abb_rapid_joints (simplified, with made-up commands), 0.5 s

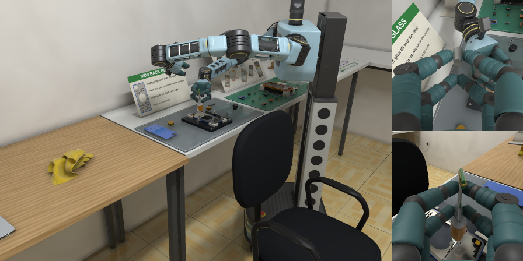R joints 56 17 -79 80 137 -29 6, 465 179 119, 0 98 -17, 100 0 0, 0, tips 18 -4 129, 19 9 129, -19 12 129, -19 -10 129. L joints 107 34 -130 51 1 91 157, 553 172 240, -24 -84 -48, -94 33 -11, 10, tips 18 13 130, 19 -13 130, -19 -6 131, -19 5 131. Torso joints 664. Base. Camera 301 1733 685, 11 -90 -43, -99 -12 0
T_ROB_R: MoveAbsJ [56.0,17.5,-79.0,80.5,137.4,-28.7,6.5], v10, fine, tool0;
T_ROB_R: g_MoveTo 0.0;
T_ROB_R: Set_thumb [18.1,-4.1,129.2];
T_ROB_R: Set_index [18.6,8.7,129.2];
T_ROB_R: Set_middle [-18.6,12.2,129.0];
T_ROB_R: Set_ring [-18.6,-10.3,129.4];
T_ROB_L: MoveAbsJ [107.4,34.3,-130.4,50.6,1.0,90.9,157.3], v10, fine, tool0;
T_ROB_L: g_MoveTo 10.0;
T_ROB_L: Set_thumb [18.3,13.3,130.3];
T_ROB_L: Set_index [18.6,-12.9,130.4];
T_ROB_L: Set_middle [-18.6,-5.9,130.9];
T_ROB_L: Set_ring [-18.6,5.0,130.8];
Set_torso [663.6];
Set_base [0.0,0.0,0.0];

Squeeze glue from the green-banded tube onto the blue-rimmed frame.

T_ROB_R: MoveAbsJ [55.6,19.8,-79.0,83.3,137.1,-28.3,6.9], v30, fine, tool0;
T_ROB_R: Set_thumb [17.8,12.0,120.7];
T_ROB_R: Set_index [18.6,-20.4,109.2];
T_ROB_R: Set_middle [-18.6,-17.8,109.9];
T_ROB_R: Set_ring [-18.6,20.6,108.5];
T_ROB_L: g_MoveTo 0.0;
T_ROB_L: Set_thumb [18.3,5.5,127.2];
T_ROB_L: Set_index [18.6,-0.1,124.8];
T_ROB_L: Set_middle [-18.6,8.7,124.0];
T_ROB_L: Set_ring [-18.6,-10.1,123.2];
Set_base [0.1,0.1,0.0];
